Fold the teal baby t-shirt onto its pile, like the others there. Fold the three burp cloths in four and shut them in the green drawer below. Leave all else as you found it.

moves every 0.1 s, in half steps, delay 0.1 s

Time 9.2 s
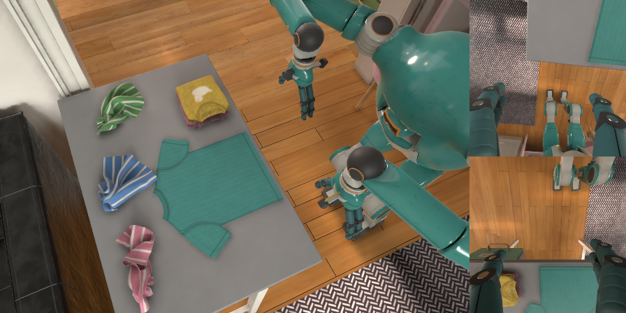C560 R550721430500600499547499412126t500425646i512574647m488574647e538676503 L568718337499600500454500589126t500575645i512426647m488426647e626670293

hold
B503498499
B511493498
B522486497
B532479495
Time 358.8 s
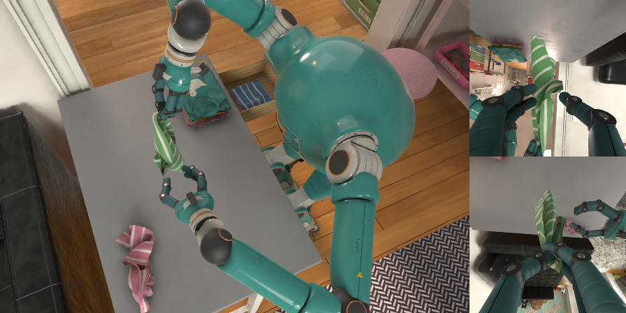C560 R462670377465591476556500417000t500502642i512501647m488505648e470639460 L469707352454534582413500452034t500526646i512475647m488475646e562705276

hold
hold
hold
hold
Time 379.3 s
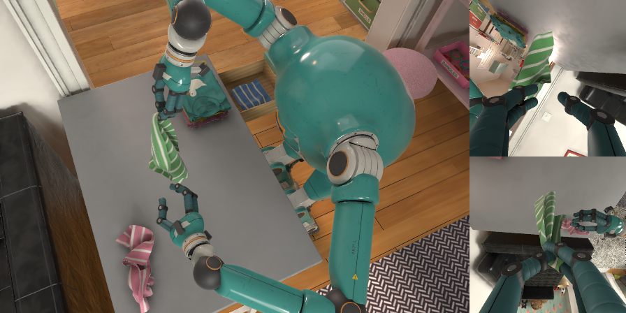C560 R462670377465591476556500417000t500503642i512501647m488506648e470639460 L464717344453524585425539447030t500524645i512477646m488477647e563714278

L503504497486510529500
L503504497486508531500
L503504497488508530500e499534510
L502504499488508528500
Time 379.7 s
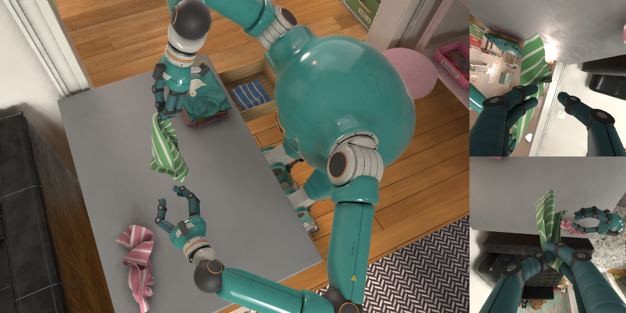C560 R462670377465591476556500417000t500503642i512501647m488506648e470639460 L465718343454522586415516450030t500524645i512477646m488477647e563720279

L502504501489508524500
L502502501491506518500
L502502501495504511500e498518508
L500500500498502506500
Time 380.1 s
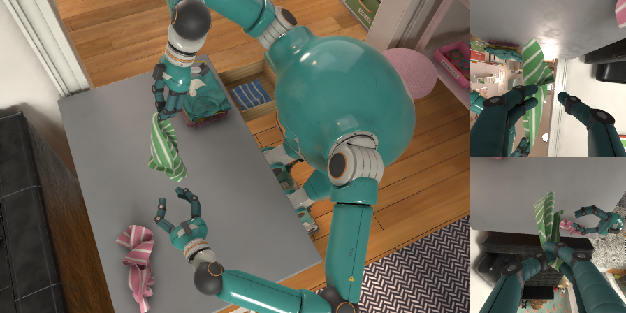C560 R462670377465591476556500417000t500503642i512501647m488506648e470639460 L465718343455521587411501454030t500524645i512477646m488477647e563724281

L500500500
hold
hold
hold
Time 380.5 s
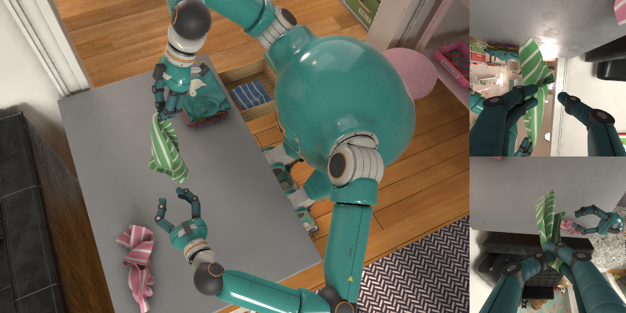C560 R462670377465591476556500417000t500503642i512501647m488506648e470639460 L465718343455521587411500454030t500524645i512477646m488477647e563725281

hold
hold
hold
hold
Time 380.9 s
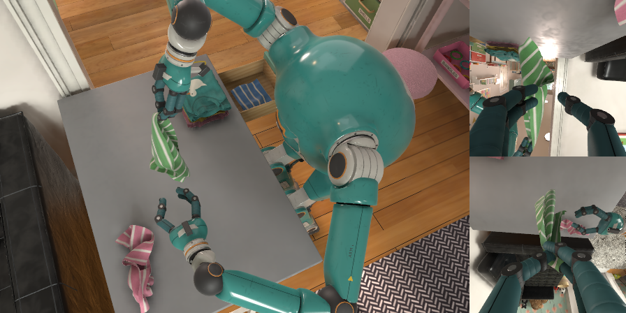C560 R462670377465591476556500417000t500503642i512501647m488506648e470639460 L465718343455521587411500454030t500524645i512477646m488477647e563725281

hold
hold
hold
hold
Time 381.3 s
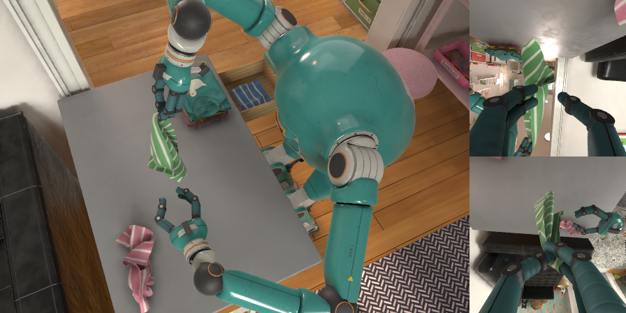C560 R462670377465591476556500417000t500503642i512501647m488506648e470639460 L465718343455521587411500454030t500524645i512477646m488477647e563725281

hold
hold
hold
hold
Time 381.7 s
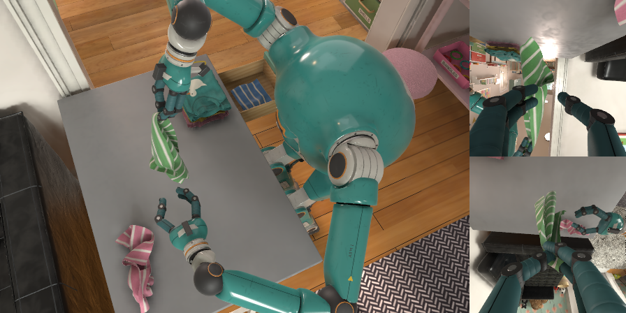C560 R462670377465591476556500417000t500503642i512501647m488506648e470639460 L465718343455521587411500454030t500524645i512477646m488477647e563725281

hold
hold
hold
hold
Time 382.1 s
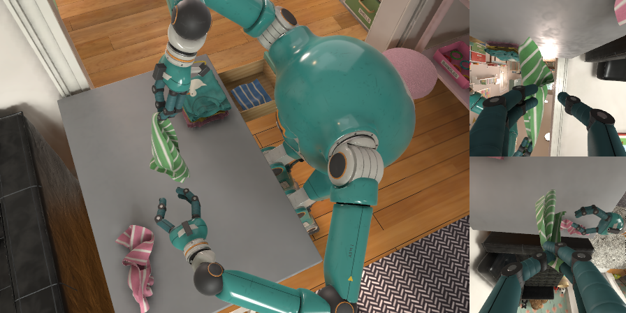C560 R462670377465591476556500417000t500503642i512501647m488506648e470639460 L465718343455521587411500454030t500524645i512477646m488477647e563725281

hold
hold
hold
hold
